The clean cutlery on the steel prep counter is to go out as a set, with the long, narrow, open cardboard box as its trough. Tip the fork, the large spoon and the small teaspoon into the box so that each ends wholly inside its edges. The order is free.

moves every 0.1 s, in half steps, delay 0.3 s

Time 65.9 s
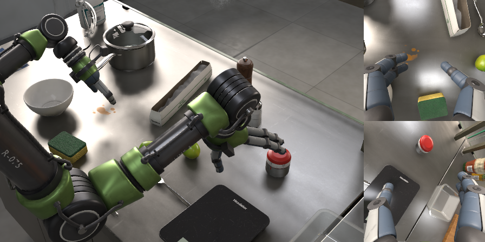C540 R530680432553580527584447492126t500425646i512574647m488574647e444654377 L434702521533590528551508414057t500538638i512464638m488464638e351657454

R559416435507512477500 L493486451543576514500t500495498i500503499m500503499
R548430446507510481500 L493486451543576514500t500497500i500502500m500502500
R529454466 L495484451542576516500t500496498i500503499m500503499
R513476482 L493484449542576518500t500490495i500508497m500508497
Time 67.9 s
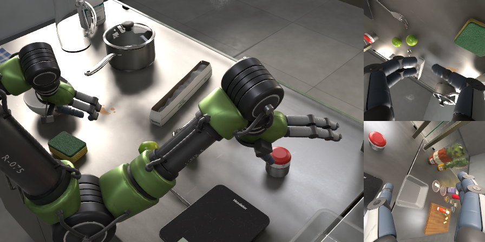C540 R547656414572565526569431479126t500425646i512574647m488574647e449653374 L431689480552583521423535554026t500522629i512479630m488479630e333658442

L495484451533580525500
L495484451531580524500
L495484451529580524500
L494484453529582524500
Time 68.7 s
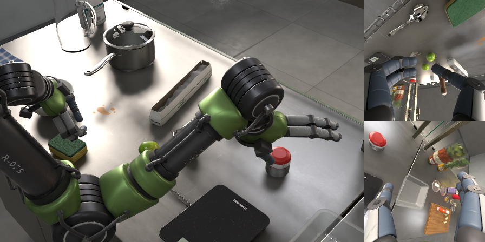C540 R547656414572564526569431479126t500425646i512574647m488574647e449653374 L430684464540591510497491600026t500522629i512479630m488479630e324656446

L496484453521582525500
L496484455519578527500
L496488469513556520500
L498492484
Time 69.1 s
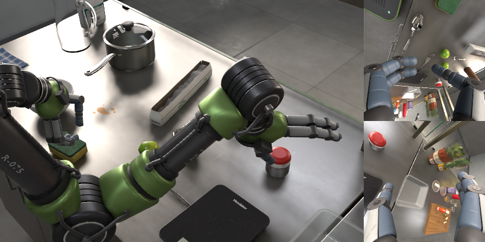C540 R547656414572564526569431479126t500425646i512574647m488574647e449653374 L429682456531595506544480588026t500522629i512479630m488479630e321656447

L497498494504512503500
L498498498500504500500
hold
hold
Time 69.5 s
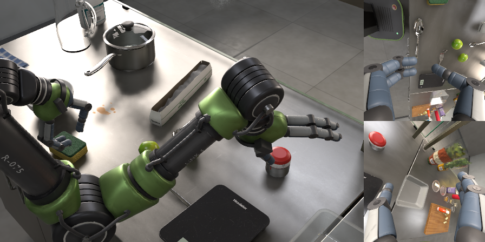C540 R547656414572565526569431479126t500425646i512574647m488574647e449653374 L429680451522597505570480569026t500522629i512479630m488479630e323656447

hold
hold
L496500499
R496496499
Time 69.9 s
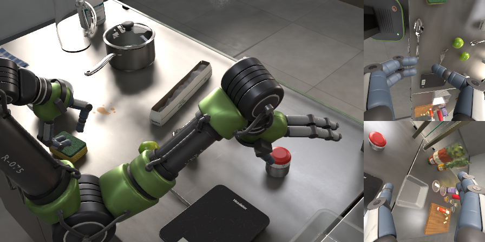C540 R547656414572564526569431479126t500425646i512574647m488574647e449653374 L429680451522597505570481568026t500522629i512479630m488479630e322656447

L494500499
hold
R496498499
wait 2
R498502498 L498502500
R498510498e500512500 L498512500e502514500
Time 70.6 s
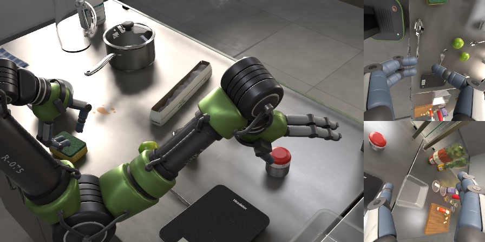C540 R547656414572564526569431479126t500425646i512574647m488574647e449653374 L428680451522597505570481568026t500522629i512479630m488479630e322656447

R496526497e500528500 L498526500e502528500
R496542499e500544500 L498542500e502544500
R496556499e496552499 L498556500e500552500
R498562500e496556499 L498562500e498554500
R498562500e496556499 L496564499e498554500
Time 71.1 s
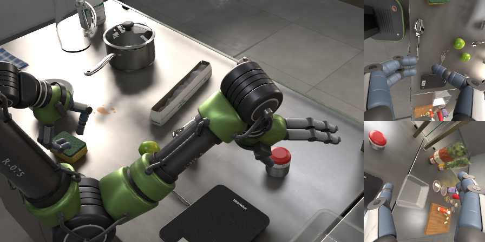C540 R547660414572565526569431479126t500425646i512574647m488574647e449656374 L428684451522597505570481568026t500522629i512479630m488479630e322659447

R498558500e498556500 L496558497e498554500
R498554500e500554500 L496556497e500554500
R498552500e500554500 L498552498e502554500
R498550500e500554500 L498552500e502554500
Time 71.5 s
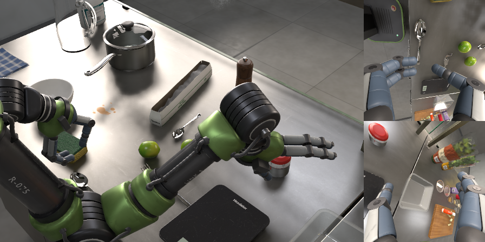C540 R547670414572565526569431479126t500425646i512574647m488574647e448666373 L428695451522597505570481568026t500522629i512479630m488479630e321668447

R498548500e502554500 L498550500e502554500
R496550499e502554500 L498550500e502554500
R496550499e500554500 L498552500e502554500
R496552499e500554500 L498552500e502554500
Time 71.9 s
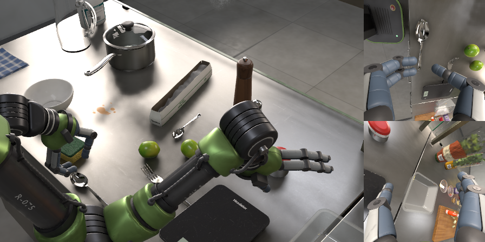C540 R547679414572564526569431479126t500425646i512574647m488574647e448675373 L428704451522597505570481568026t500522629i512479630m488479630e321677447

R498548500e502554500 L498548500e502554500
R498538500e508550503 L498538500e504554499
R498522500e508536503 L498524500e504538499
hold
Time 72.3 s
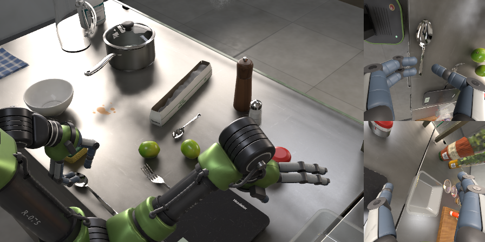C540 R547688414572564526569431479126t500425646i512574647m488574647e448684373 L428712451522597505570481568026t500522629i512479630m488479630e322686447

hold
hold
L502518500500500514500
L508534503498500528500
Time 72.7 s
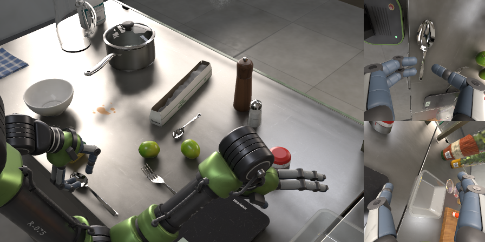C540 R547691414572564526569431479126t500425646i512574647m488574647e449688374 L428715451522597505570481568026t500522629i512479630m488479630e322691447

L514548504497500538500
L516552504496500542500
L514554504497500536500
L508552503498500526500
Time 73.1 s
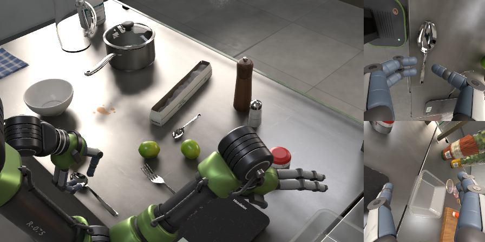C540 R547691414572564526569431479126t500425646i512574647m488574647e449688374 L429720451511599504572489568026t500522629i512479630m488479630e329692446

L502546500
L498536500
L496522499
L494520497500500502500t500502502
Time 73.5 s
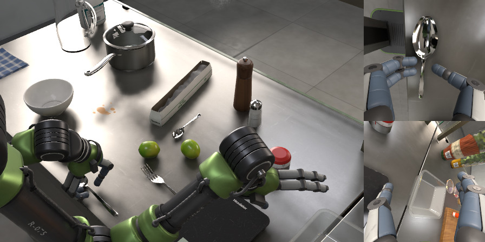C540 R547691414572565526570431479126t500425646i512574647m488574647e449688374 L431728452493600503573503569025t500522629i512479630m488479630e338693445

L494518497t500502503m500500501
Lt500503503m500499501
Lt500501502i500502500m500501501
Lt500498501i500504499m500503500
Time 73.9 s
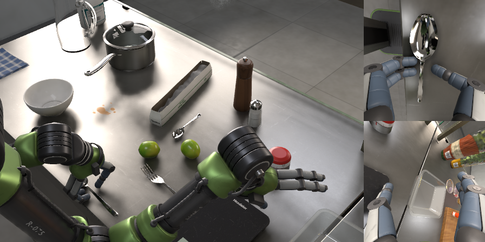C540 R547691414572564526569431479126t500425646i512574647m488574647e449688374 L431729452494600504573502569024t500521627i512479630m488479629e338693445

L492508499t500495499i500506498m500505499
L490490501t500493498i500507497m500506498
L488478500t500494499i500506498m500506499
Lt500495499i500505498m500505499
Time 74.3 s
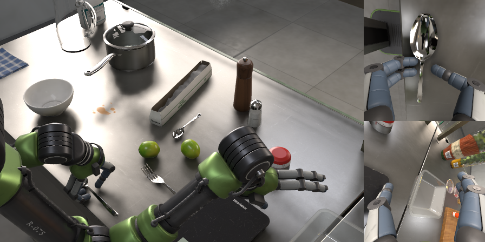C540 R547691414572564526569431479126t500425646i512574647m488574647e449688374 L431729452494600503573502569020t500518626i512482630m488481628e338693445

Lt500495499i500504499m500505499
Lt500503505i500500503m500499503
Lt500501505i500501503m500501503
Lt500500504i500502503m500501503
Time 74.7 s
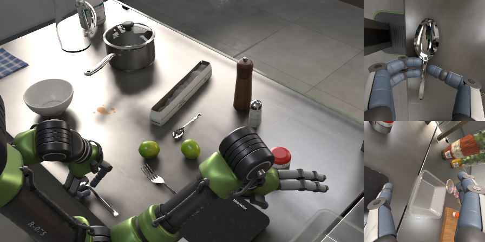C540 R547691414572565526569431479126t500425646i512574647m488574647e449688374 L430727452493600503573503569006t500512624i512488627m488487627e338693445

Lt500497501i500504501m500503501
Lt500496500i500505500m500504500
Lt500496500i500502500m500505500
Lt500501500i500500499m500505500
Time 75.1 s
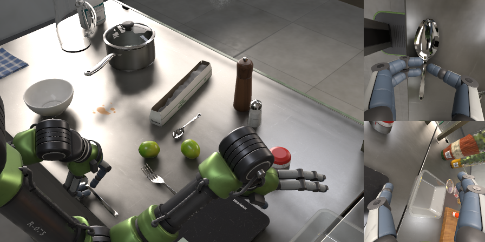C540 R547691414572565526569431479126t500425646i512574647m488574647e449688374 L430726452492600503573503569006t500512629i512490631m488488630e338693445

L498498500t500498499i500502499m500501500
L498486500t500494496i500506497m500503497
L498468500t500490493i500508496m500505496
L496446499500494484500t500490493m500506495
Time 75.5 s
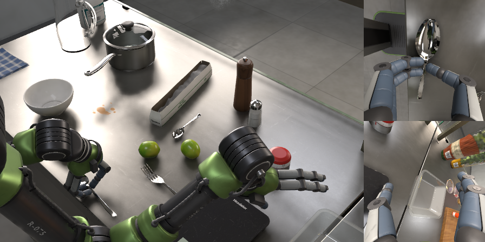C540 R547691414572564526569431479126t500425646i512574647m488574647e449688374 L430726452492600503573503569003t500512630i512491631m488491631e338693445

L494426501501486464500t500493496i500507497m500506497
L495410507501474446500t500495498i500505498m500505498
L502396518501464436500t500496499m500504498
L516398545497456431500t500495497i500505497m500505497
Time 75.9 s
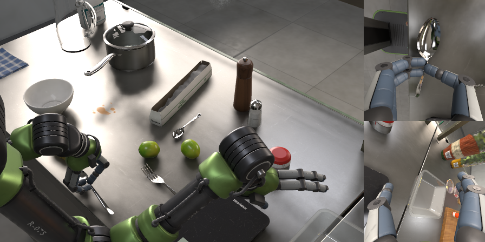C540 R547691414572565526570431479126t500425646i512574647m488574647e449688374 L430719452500600503571498571000t500507627i512493630m488492630e337693445

L536408574497452433500t500494496i500506496
L555432600496448439500t500493496m500506496
L569456616495446447500i500507496
L574474627494444457500t500495497i500505497m500505497
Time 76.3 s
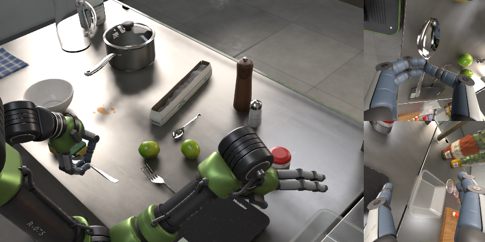C540 R547691414572564526569431479126t500425646i512574647m488574647e449688374 L433703458535593507548476585000t500507627i512493630m488492630e327692446

L577482632492444467500t500498499i500503498m500503498
L579486634489446474500t500499500i500502499m500502499
L581488634487446480500
L580492636482448483500
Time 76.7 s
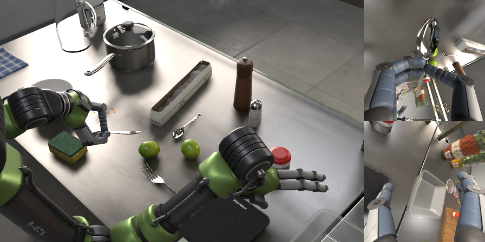C540 R547691414572564526569431479126t500425646i512574647m488574647e449688374 L446697478555582518512471595000t500507627i512493630m488492630e335693443

L580494636478448487500
L580498636471450488500
L580500636467452488500
L580502636461454487500
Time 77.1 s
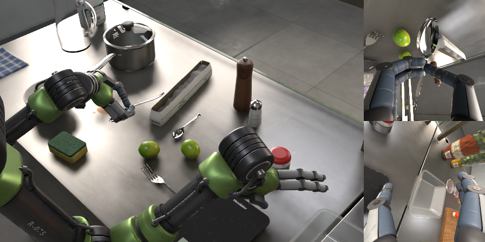C540 R547691414572565526569431479126t500425646i512574647m488574647e449688374 L460695501557578527481481596000t500507628i512494630m488492630e356692448

L578502636456456484500
L575502633450460479500
L569502628447464477500
L559502613447472475500
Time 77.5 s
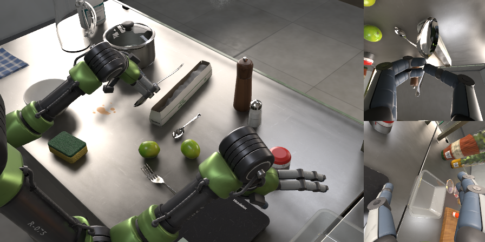C540 R547691414572565526569431479126t500425646i512574647m488574647e449688374 L474696523556579525455503589000t500507628i512494630m488492630e378685460

L550502596451478475500
L532500565462486481500
hold
L505498511
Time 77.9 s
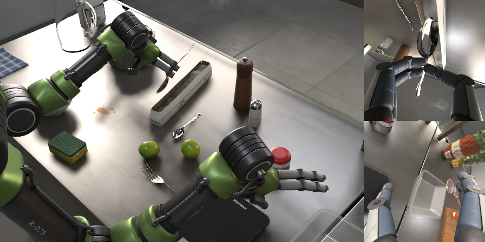C540 R547691414572565526569431479126t500425646i512574647m488574647e449688374 L485697543563577513443535574000t500507628i512494630m488492630e391674476

hold
L498498498500500498500
L498498500
L498498500
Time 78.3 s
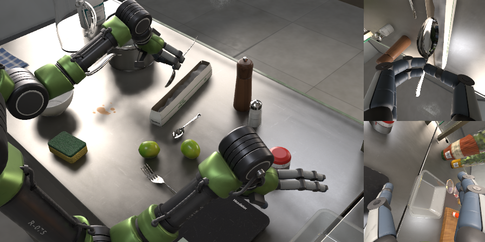C540 R547691414572564526569431479126t500425646i512574647m488574647e449688374 L487697547566575507442544569000t500507628i512494630m488492630e393670481

L498502500
L500516498496498499500
L503534496494496499500
L503548496494494499500
L501556496
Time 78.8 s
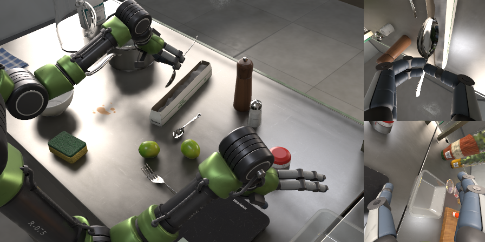C540 R547691414572565526569431479126t500425646i512574647m488574647e449688374 L488697547567574507443545569000t500507628i512494630m488492630e393670481

L499556496
L498552498
L498542498
L496532499
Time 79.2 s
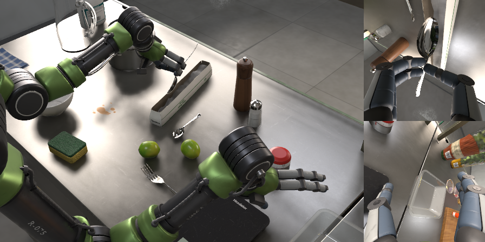C540 R547691414572565526569431479126t500425646i512574647m488574647e449688374 L488705546567574507441547566000t500507628i512494630m488492630e392671480

L496520499
hold
hold
hold
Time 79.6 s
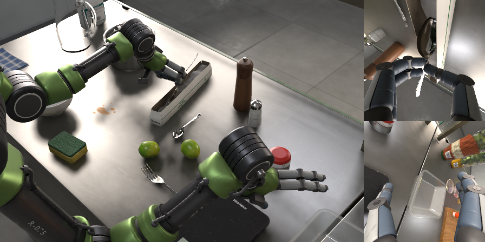C540 R547691414572564526569431479126t500425646i512574647m488574647e449688374 L488712546567574507441547566000t500507628i512494630m488492630e392672480

hold
Lt500499500i500501500m500501500
Lt500501500i500499500m500499500
Lt500502500i500498500m500498500
Lt500503500i500496500m500497500
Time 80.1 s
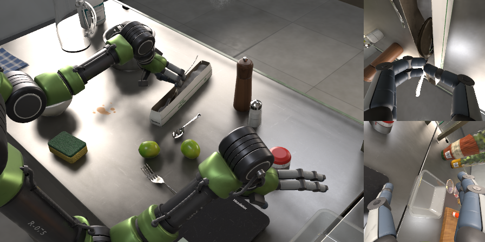C540 R547691414572564526569431479126t500425646i512574647m488574647e449688374 L488713546567574507441547566000t500507628i512493630m488492631e392672480

Lt500506500i500493500m500494500
Lt500512501i500487500m500489500
Lt500511501
Lt500508501m500493500
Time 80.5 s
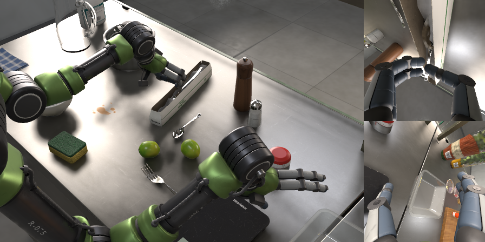C540 R547691414572564526569431479126t500425646i512574647m488574647e449688374 L488713546567574507441547566002t500510628i512491630m488490631e392672480

hold
hold
hold
hold
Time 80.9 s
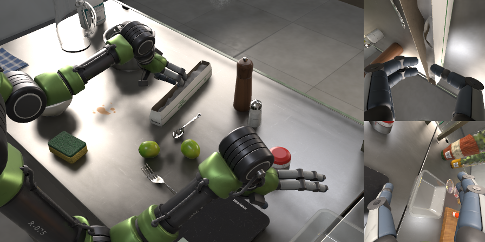C540 R547691414572564526569431479126t500425646i512574647m488574647e449688374 L488713546567574507441547566025t500521629i512479630m488479631e392672480

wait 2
L497478495504500503500
L497450490510502503500
L495434463527510510500
L492436428548520519500
L488458391561532524500
L484480365567540525500
